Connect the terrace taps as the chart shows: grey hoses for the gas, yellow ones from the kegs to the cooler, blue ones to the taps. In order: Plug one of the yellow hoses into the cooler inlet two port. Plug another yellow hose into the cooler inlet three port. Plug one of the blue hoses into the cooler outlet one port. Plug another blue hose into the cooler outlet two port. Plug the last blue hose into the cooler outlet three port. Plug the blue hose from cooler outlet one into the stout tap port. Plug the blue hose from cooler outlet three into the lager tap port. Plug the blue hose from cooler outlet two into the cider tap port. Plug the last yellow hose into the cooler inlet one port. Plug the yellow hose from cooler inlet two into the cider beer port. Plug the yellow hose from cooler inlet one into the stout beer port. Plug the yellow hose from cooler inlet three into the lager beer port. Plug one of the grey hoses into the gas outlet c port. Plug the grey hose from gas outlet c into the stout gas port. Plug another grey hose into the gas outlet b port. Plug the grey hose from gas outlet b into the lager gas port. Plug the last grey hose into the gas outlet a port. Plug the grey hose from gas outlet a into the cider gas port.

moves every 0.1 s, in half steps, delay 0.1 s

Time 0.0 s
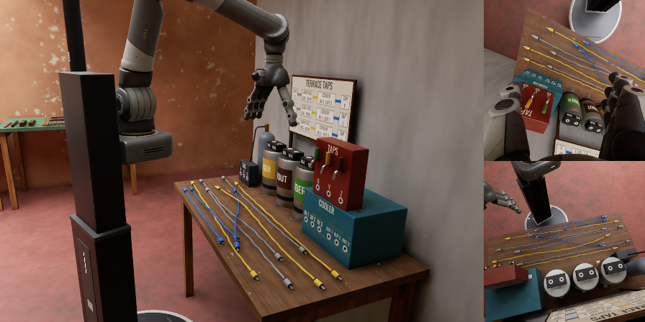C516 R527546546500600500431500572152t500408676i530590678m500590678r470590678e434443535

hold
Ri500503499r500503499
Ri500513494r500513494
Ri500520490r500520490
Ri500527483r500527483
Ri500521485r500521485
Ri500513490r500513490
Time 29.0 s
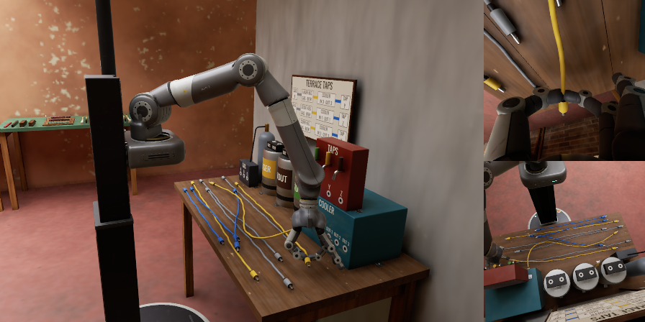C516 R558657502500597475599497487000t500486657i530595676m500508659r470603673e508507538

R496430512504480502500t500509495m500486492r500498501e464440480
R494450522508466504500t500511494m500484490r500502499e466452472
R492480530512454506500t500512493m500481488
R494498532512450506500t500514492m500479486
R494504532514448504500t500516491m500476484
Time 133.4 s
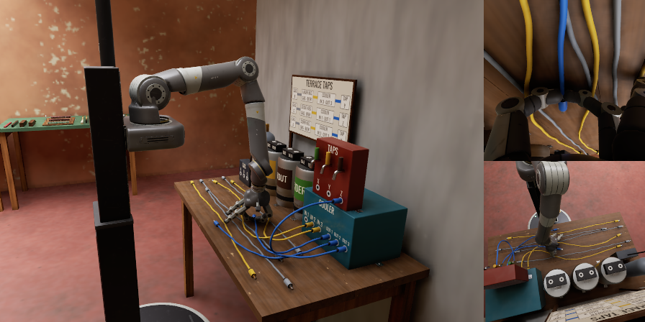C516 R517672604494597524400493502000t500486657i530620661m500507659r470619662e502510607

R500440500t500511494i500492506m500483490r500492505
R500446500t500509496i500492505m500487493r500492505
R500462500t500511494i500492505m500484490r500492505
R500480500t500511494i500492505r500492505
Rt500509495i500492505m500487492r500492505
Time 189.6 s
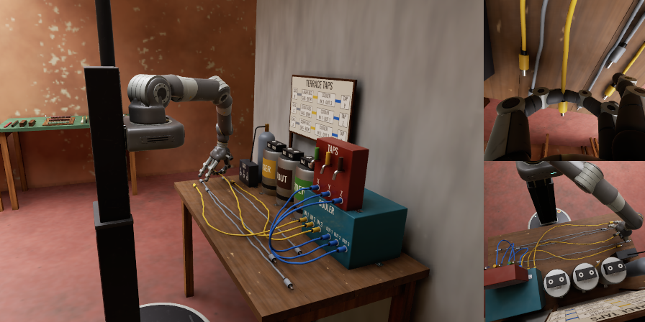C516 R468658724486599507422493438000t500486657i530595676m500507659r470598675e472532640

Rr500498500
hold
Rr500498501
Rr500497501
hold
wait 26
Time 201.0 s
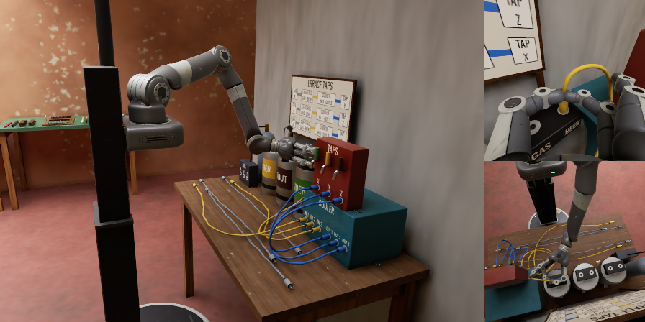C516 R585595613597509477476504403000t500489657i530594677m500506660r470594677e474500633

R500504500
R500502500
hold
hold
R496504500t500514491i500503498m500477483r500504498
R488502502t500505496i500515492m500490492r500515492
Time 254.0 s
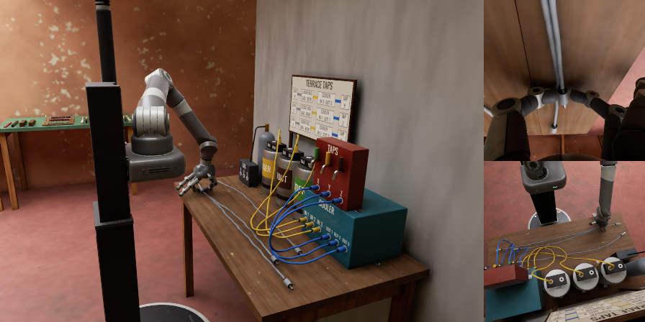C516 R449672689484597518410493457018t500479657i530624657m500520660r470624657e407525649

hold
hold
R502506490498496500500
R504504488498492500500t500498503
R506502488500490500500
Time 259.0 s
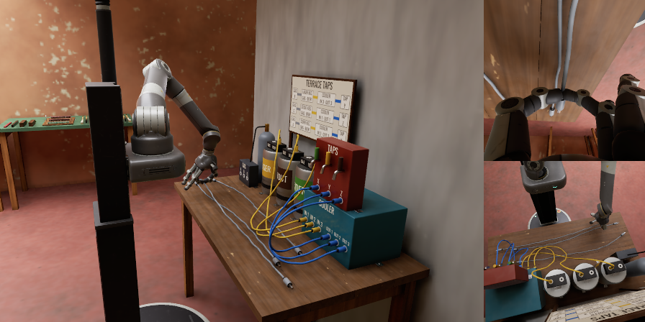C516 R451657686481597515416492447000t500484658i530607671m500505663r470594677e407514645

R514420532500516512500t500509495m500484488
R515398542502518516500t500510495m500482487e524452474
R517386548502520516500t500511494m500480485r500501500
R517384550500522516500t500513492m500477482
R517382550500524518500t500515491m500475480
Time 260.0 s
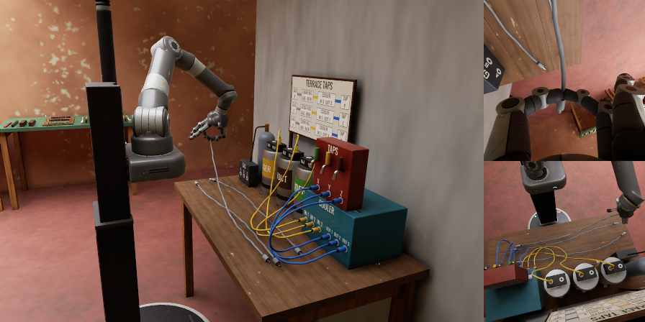C516 R459600710464589527407468481000t500485658i530603673m500505663r470595677e421492631

R517386548502524518500e534484484
R521406544500532518500
R527442536498542516500
R528514516496546510500
R526580494494544504500t500519487
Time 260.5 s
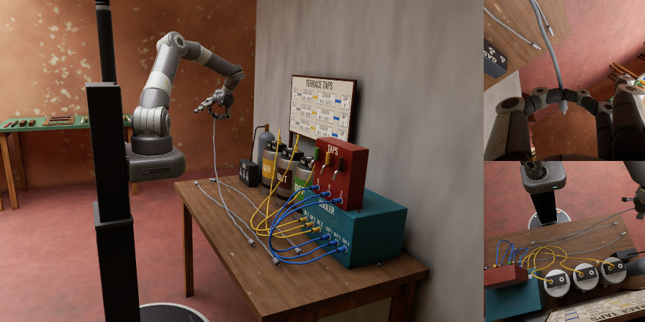C516 R465574723460583538412454508000t500484659i530603673m500505663r470595677e428488627

R522616480492542500500
R522626474492540496500e466526526
R520628472492538494500e466534532
R520628472492538494500e470542534
R520630472490538494500
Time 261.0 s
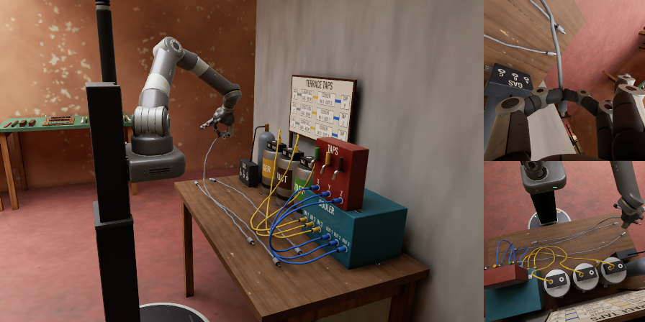C516 R471602719476586545423455545000t500484659i530603673m500506663r470595677e422494633

R520630470490538494500
R520628470490540494500
R520628472490540494500e479570542
R520628472490538494500e479578542
R520624476490534494500e487580538
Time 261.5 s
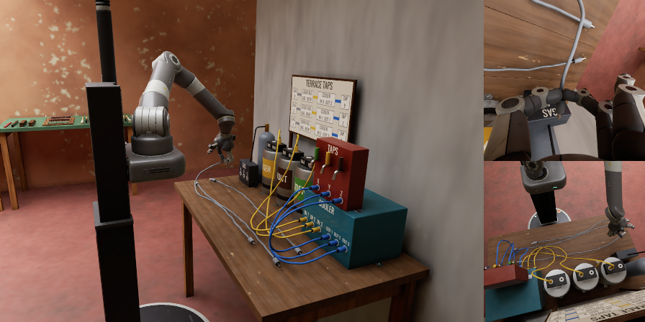C516 R478637712496591542443463574000t500484659i530603673m500505663r470595677e417509643

R532604488492528494500e504576532
R546578501496520496500e518570526
R544548509498510498500e522552516
R534526510e520532508
R518510508500500498500e510516504
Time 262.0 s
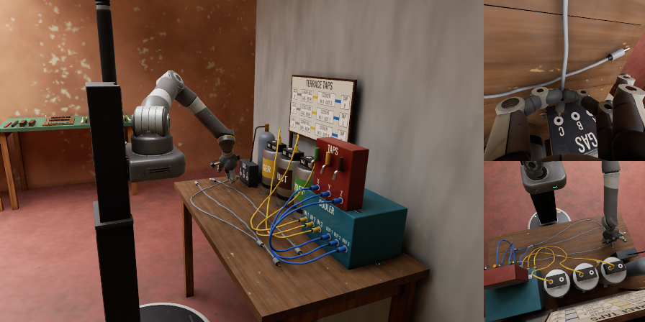C516 R487661711507593536461469587000t500484659i530603673m500505663r470595677e420528651

R508502502t500518488m500472477r500499500e504506502
Rt500515490i500503498m500476481r500498501
Rt500511493i500502499m500481486r500496501
Rt500510494i500503498m500484488
Ri500504497m500483488r500499500
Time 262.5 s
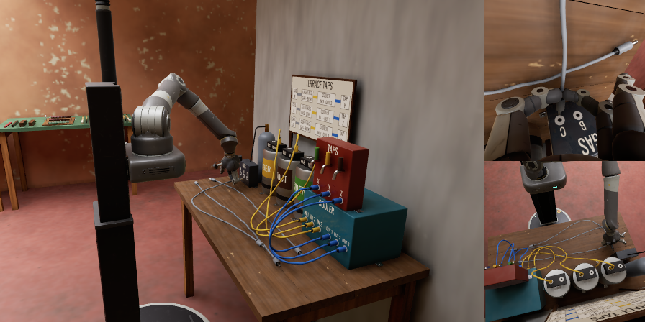C516 R490662712508593536461469587000t500484659i530603674m500506663r470593677e422530652

Rr500502499
Ri500504497r500503499
Ri500506496
hold
R502500500
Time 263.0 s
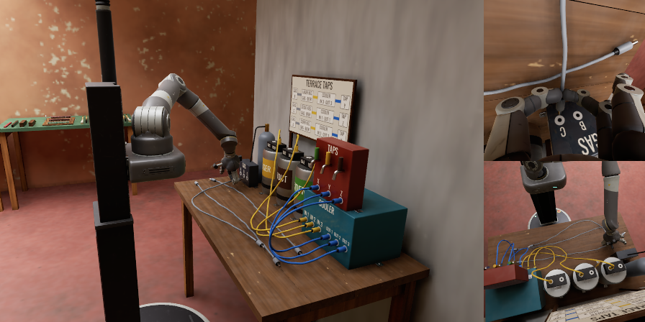C516 R490662712508593536461469587000t500484659i530601675m500506663r470593677e422530652

R512496504r500501500
R520492506498500502500
R524492506498500504500
R522496506
R522502508500498502500
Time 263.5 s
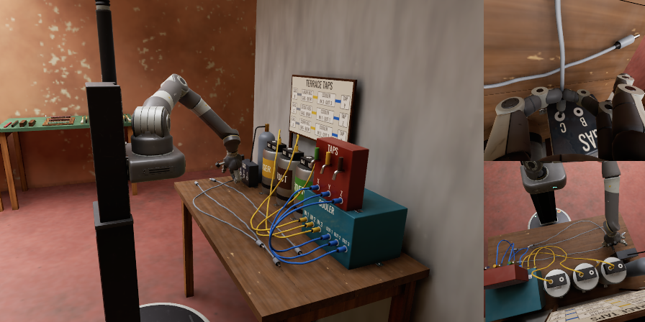C516 R493661713506593535461470587000t500484659i530602674m500506663r470595677e425531652

R518506510
R518506508
R518500508502498498500t500511493m500482487
R518498506t500513492m500479485
R510498502500500498500t500515490m500477482
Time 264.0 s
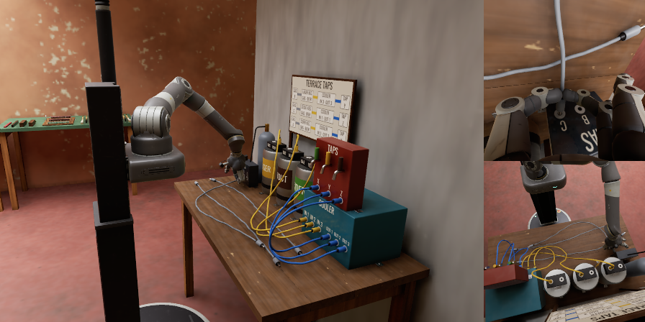C516 R497662715505593535460469586000t500484659i530602674m500506663r470595677e429534652

Rt500516489m500474479
Rt500518488m500472477
Rt500519487m500470475
R512496502
R518496504502498498500
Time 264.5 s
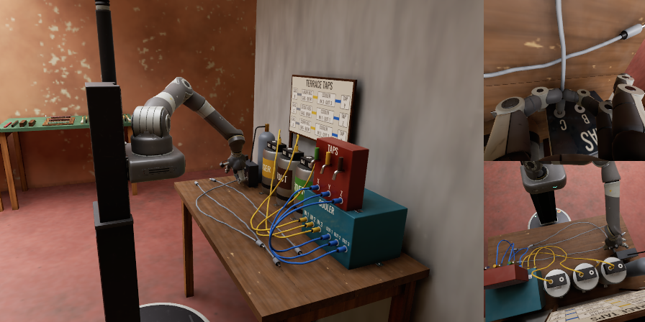C516 R498662715505593535459470586000t500484659i530602674m500506663r470595677e429534652

R526496508502498496500
R532496510502498496500
R540494515502498496500
R546492517502498496500
R550490517
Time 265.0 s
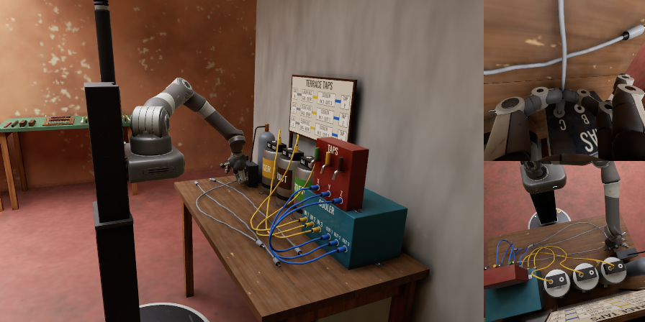C516 R498663716505593535456470585000t500484659i530602674m500506662r470595677e430536652

R550488519
R548486519
hold
hold
R546488519504502496500
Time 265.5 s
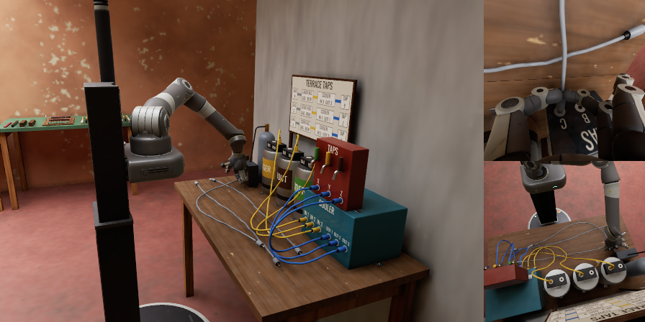C516 R499663715505593535456470585000t500484659i530602674m500506662r470595677e431535652

R544490517504504498500
R542490515502506498500
R542492515
R544490519
R548490523
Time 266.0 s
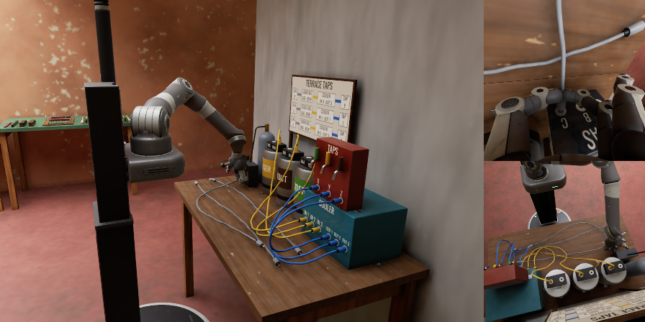C516 R499662715506593535459470586000t500484659i530602674m500505662r470595677e431535652

R548488523
R548486525
R548486523
R550484519
hold
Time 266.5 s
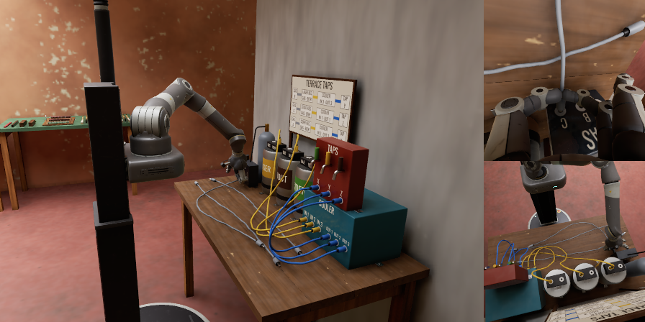C516 R499662716505594535459470586000t500484659i530602674m500505662r470595677e431536652

hold
hold
R522498510502500498500
R510500506
R500504502
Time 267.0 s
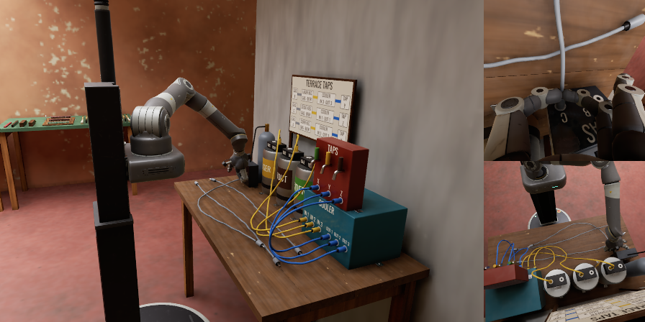C516 R501661716506593535459470586000t500484658i530602674m500505662r470595677e431535652

R494506498500500500500
R496504498
hold
hold
R498502498
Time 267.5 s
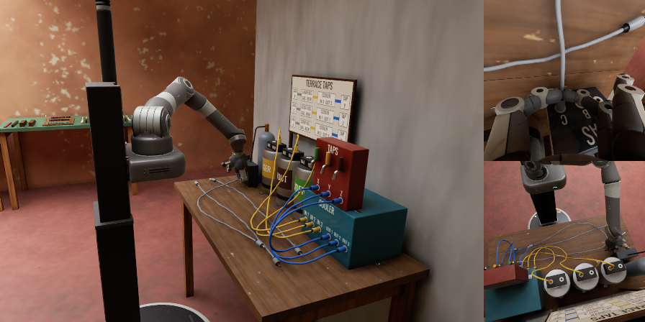C516 R500662716506593536460470586000t500484658i530602674m500505662r470595677e430534652

R494502498
R494502498500502502500
hold
hold
R516500508500498498500
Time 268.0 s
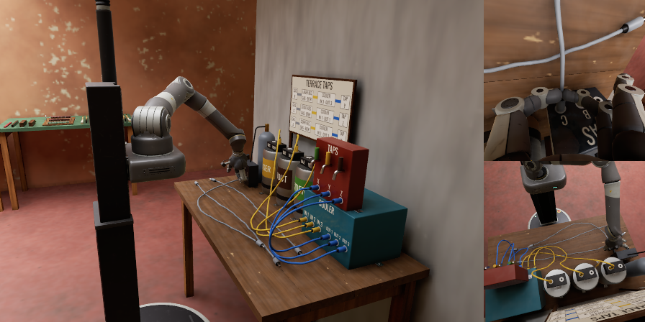C516 R500661716506593536461470587000t500484659i530602674m500505662r470595677e430534652

R534498514
R532494512502498498500
R532490510
R530492510502502498500
R528494508
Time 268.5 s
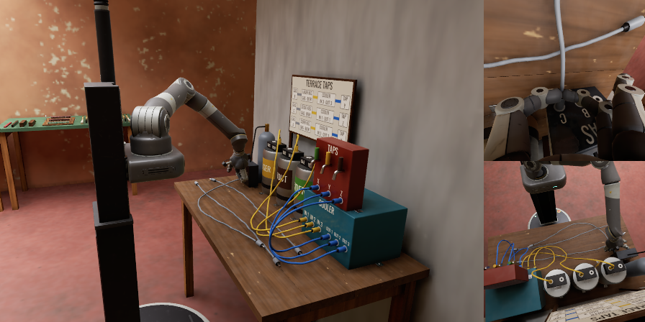C516 R501661717505593535458470586000t500484658i530602674m500505662r470595677e432535652

R514500504502502498500e496506502
R500506498500502500500
R496506498
R502502500500500500500
R502502502
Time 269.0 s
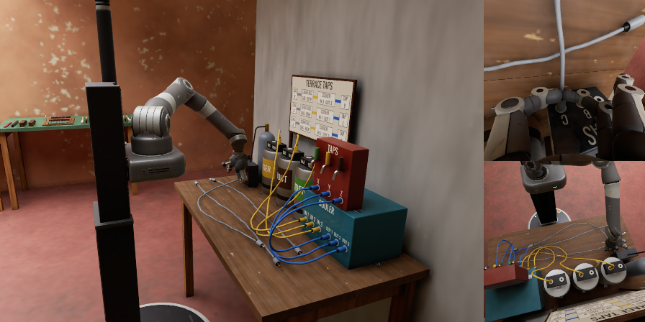C516 R500662716506593535460470587000t500484658i530602674m500505662r470595677e430535652

R502502502
Rr500500499
R502498500t500514491i500509494m500480483r500508496
R502492498t500503496i500517488m500499493r500517491
R496474488t500495499i500515489m500512498r500522487
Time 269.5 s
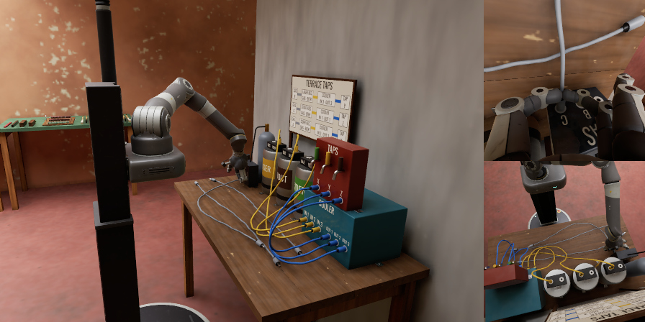C516 R500662716506593535460470587000t500484659i530603673m500506662r470596676e430535652

R484454476t500494500i500518486m500513499r500518488
R459436461r500513490
R435430447r500508493
R431428433498504502500e434408463
R441426419496510504500r500504496e439412457
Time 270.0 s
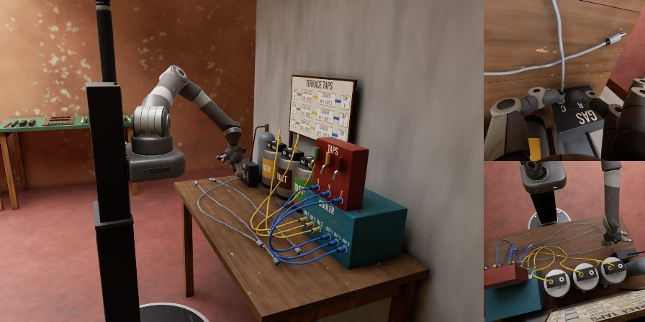C516 R490646706506593536461469587018t500479658i530623659m500520660r470622660e418514646

R469426406494518506500e459416451
R495428398494526508500e477422450
R509428394494530510500
R511428394492528510500
R511430392492528510500
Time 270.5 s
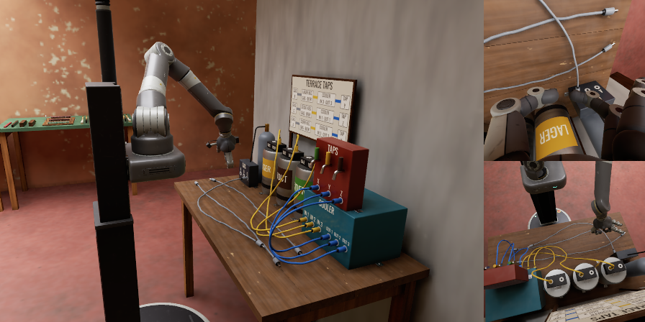C516 R485628682508594532479470593019t500478658i530624658m500520660r470622660e412496634

R513432392492530508500r500505496e485446444
R518438390490530508500e485456450
R522448386490530508500r500502498e495462456
R532460382490532508500e502470464
R538470381490532506500e510482476
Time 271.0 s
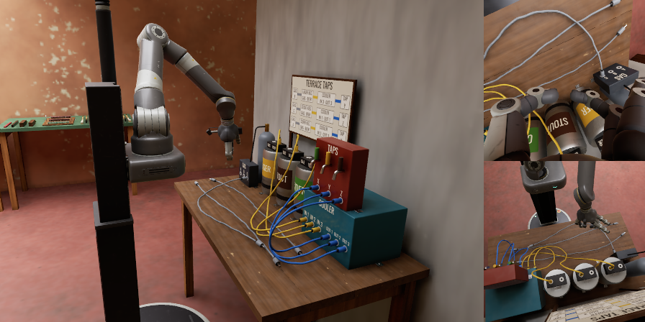C516 R489611652509597524507475597019t500478658i530624658m500520660r470625657e410480618

R544482381490532506500e518492490
R548492381490530504500e530500504
R548502381490530504500
R546508379490532502500
R544516379490532500500
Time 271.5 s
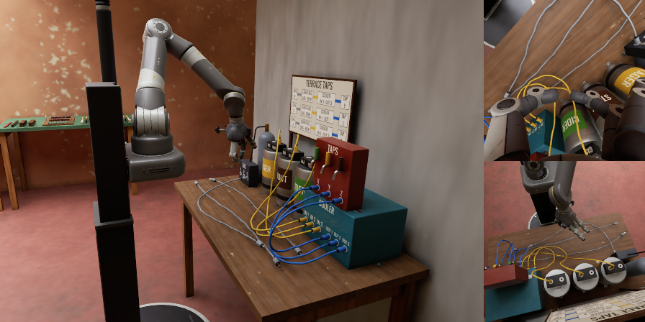C516 R501606619510598515536483592019t500478658i530624658m500520660r470625657e417477615

R540522379490532498500
R534528380490532498500
R530534380492532496500
R528538380492532494500
R524544380492530494500
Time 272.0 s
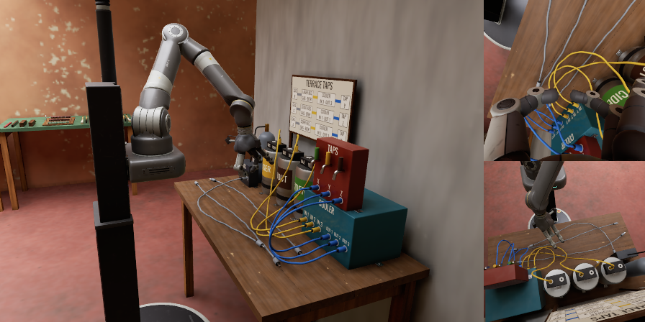C516 R511613586513599504562488577019t500478658i530624658m500520660r470625657e435481619

R524552388492528494500
R521566398492526494500e604548499
R515590428494520496500e608564504
R509610460496512498500e604580505
R504616484e588590513
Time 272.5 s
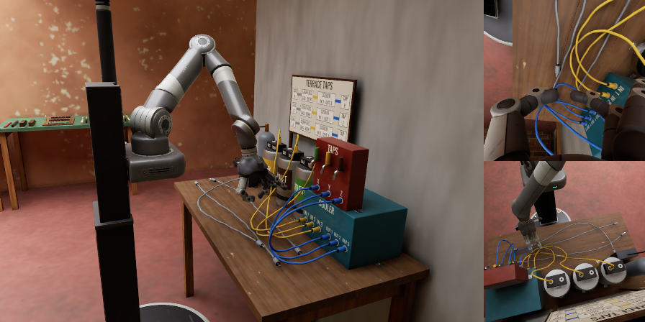C516 R517631558517598495579489560019t500478658i530624658m500520660r470625657e463493618

R500606496e568590517
R500578500e546570515
R500548502
R500524502
R500508502
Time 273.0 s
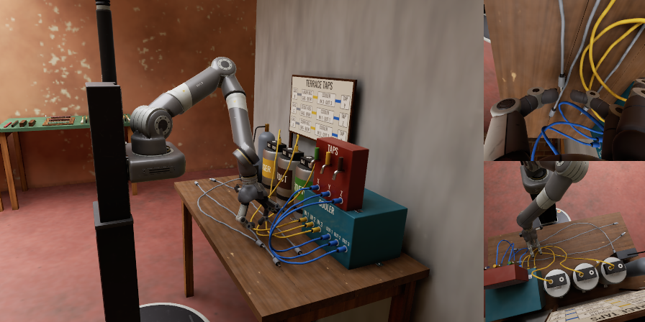C516 R517655556517598493580490559019t500478658i530624658m500520660r470625657e480513621

R500502502
hold
R500500500
hold
R500502500
R500518500
R500536500498502502500
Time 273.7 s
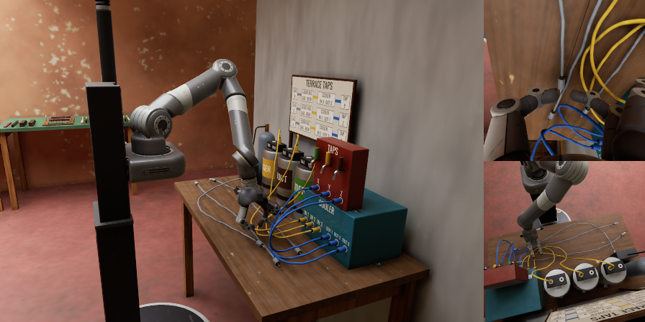C516 R517657556518598494580489559019t500478658i530624658m500520660r470625657e481514621

R498552500498502504500e520550508
R498560500498502504500e522560508
R498552498e520550504
R498536498500500502500e514534502
R492522496500504502500r500496504
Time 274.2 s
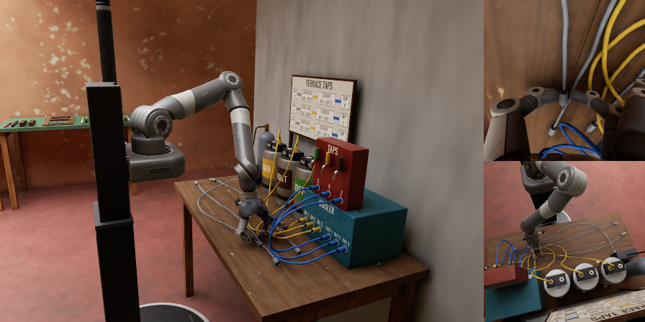C516 R517670556515599492581492558019t500478658i530624658m500520660r470629653e486526623

R488514492500508502500r500494506
R484510490500508502500r500491508
R484508488498508502500r500490509
Rr500492507
R498502498500502502500r500499501
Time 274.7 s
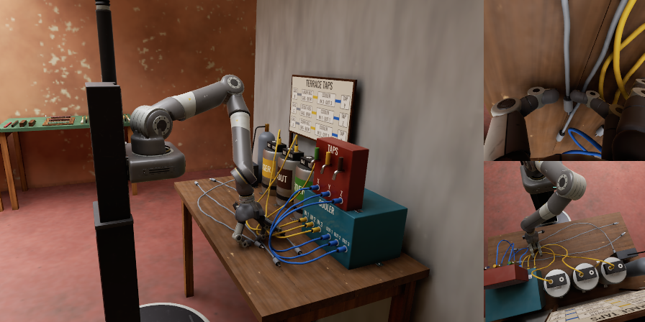C516 R514673554515598491585492552018t500479657i530624658m500520660r470622659e488530622

R500502500r500503498
Rr500504497
Rt500498502m500499500
hold
hold
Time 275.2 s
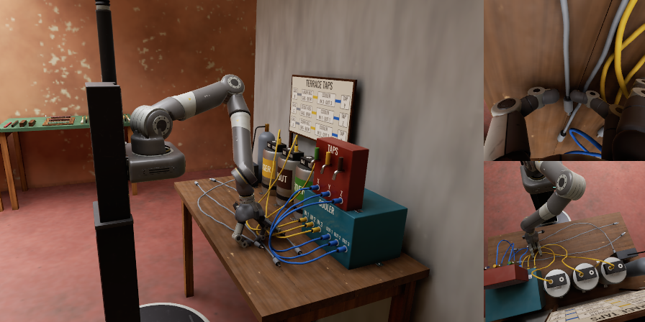C516 R514673554514599491585492552017t500479657i530624658m500520660r470625657e488530622

Rt500497502
Rt500502502i500501499m500495500
Rt500503501
R500502500500500500500t500504501m500495500
Rt500504501m500495500
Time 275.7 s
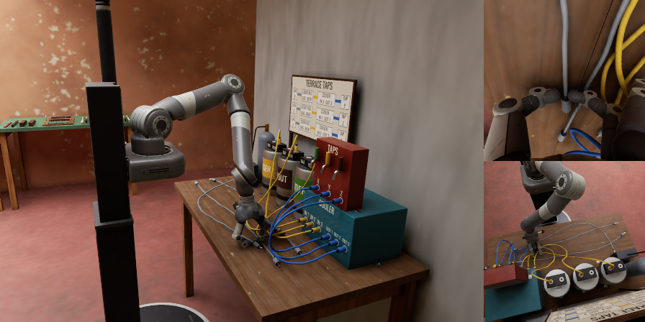C516 R514673554514599491585493552011t500481657i530623659m500516660r470624657e488529622

Rm500495500
Rt500503501m500495500
Rt500503500m500494499
Rt500504500m500494499
Rt500500499m500498499
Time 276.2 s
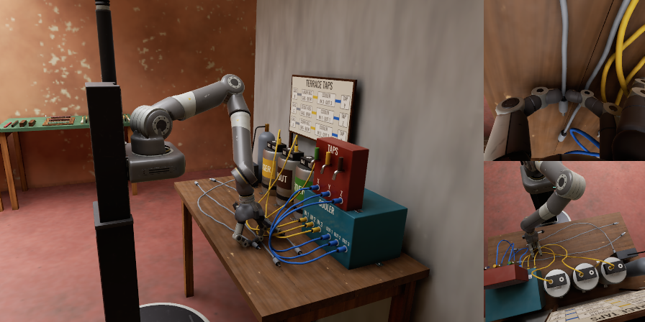C516 R514673554514599491585493552003t500485658i530623659m500511661r470624657e488529622

Rt500507496i500499500m500487492r500498502
Rt500513492i500496503m500478485r500495504
R502502502t500518489i500493505m500472479r500491507
Ri500494505m500474481r500492506
Rt500515491i500495504m500477483r500492506
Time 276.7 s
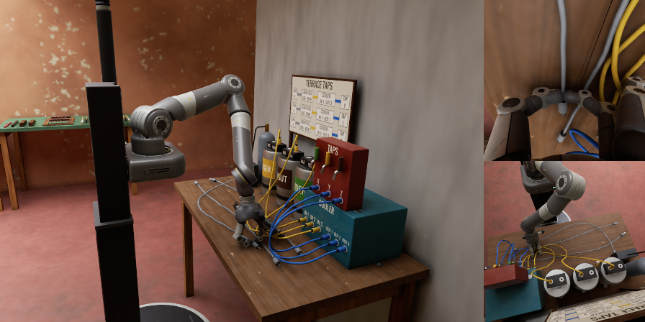C516 R514673554514599491585493552000t500488656i530615665m500506659r470617663e488530622

Ri500495503m500476483r500492505
Rt500515491i500495503m500475482r500492505
Rr500492505
Ri500492505r500492505
R498500500t500516490r500492505
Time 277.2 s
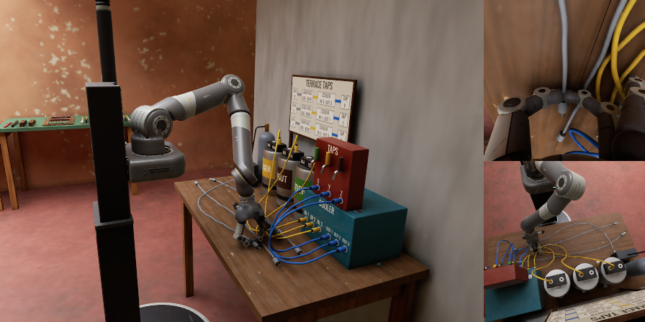C516 R514673554515599492585492552000t500488656i530612667m500506659r470607670e488530622

R498488500i500492505r500492505
R498472500i500492505r500493503
R500454500t500514491i500492505m500476483r500496502e482454498
R500440500t500511494i500492504m500480488r500495502e476442496
R500446498t500508496i500493503m500485492r500494503e478446492
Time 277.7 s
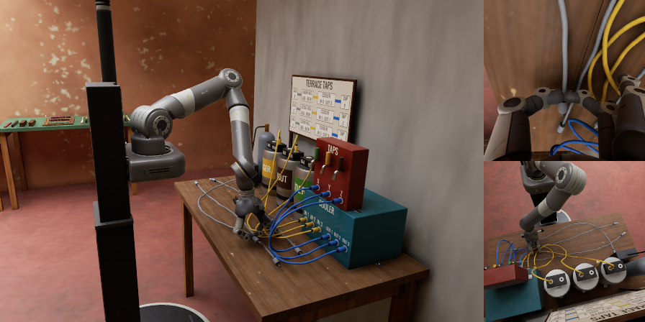C516 R514665554514599491585492552000t500488656i530602673m500507659r470598675e486523621

R502462498i500496502m500486492r500495502e484462494
R500482500t500510494i500497501m500483489r500498501
Rt500508496i500497501m500487492r500499500
R500500500r500501499
hold
Rr500502499
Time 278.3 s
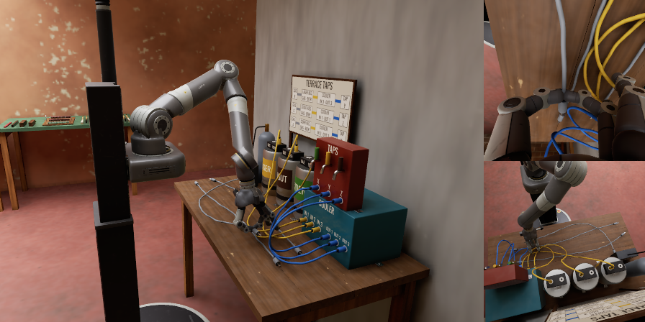C516 R514658554514599491585493552000t500487657i530594677m500507660r470592677e482515620

hold
R498498500
R488488496
R476474492
R464450493504502500500
R462426501510504502500e460424475
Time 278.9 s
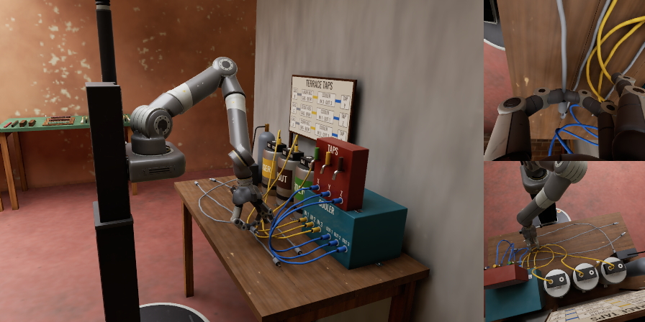C516 R510654553514599491585492552000t500488658i530594677m500507660r470594676e481512620

R482410526520506504500t500510494i500501500m500484489e446410469
R507406550526508504500t500512493m500481487e441402455
R525406564530510504500t500513492m500479485e441406447
R533406568532510506500t500515491m500476483e443420445
R535408572534510506500t500516490m500474481e449432445
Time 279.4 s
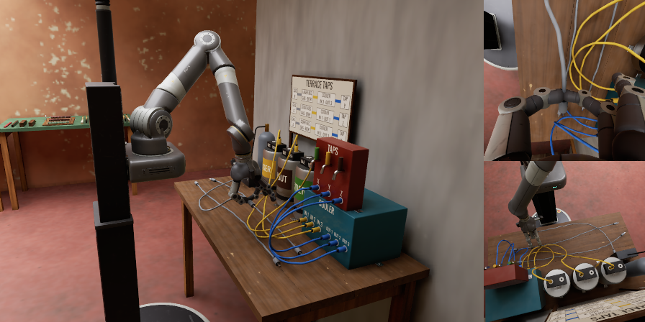C516 R510629565512599512589484543000t500488657i530595677m500507660r470594676e466487610

R535410572534510504500t500517489m500473480e457442443
R533410572538510503500e463448437
R533410574542512503500
R533412574544512501500
R531414574548512499500
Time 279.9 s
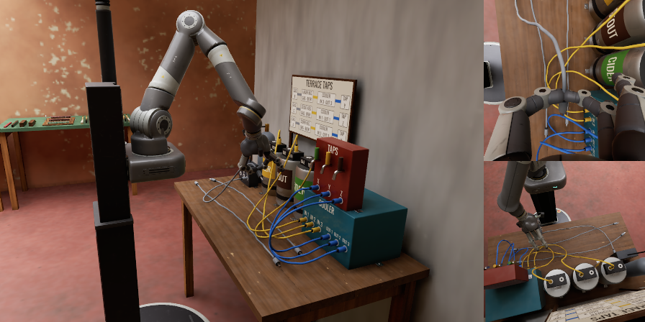C516 R519604586513589543593474526000t500488657i530595677m500507660r470594676e453472594

R529416576552512497500
R529418578554514497500
R531422580554518497500
R535430584554520495500e510500488
R539440589550526495500e514506504
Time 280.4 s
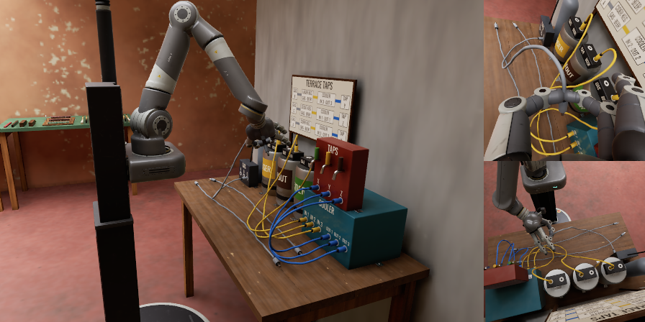C516 R527582608524560576594465498000t500489657i530595677m500507660r470594676e450466579

R545452593548532497500
R549464593542536499500
R551476591538538501500
R551488591532542502500e512514532
R553498587526544504500e512514532
